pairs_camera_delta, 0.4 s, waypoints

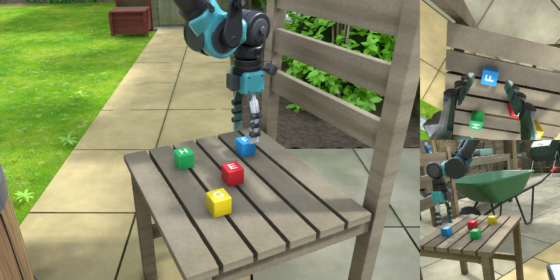R 89 -24 977, 2 89 46, 40 41 -82, 72. Camera 920, -2 -89 -45

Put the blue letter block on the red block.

position x=+1 y=+29 z=+16 grip=-40
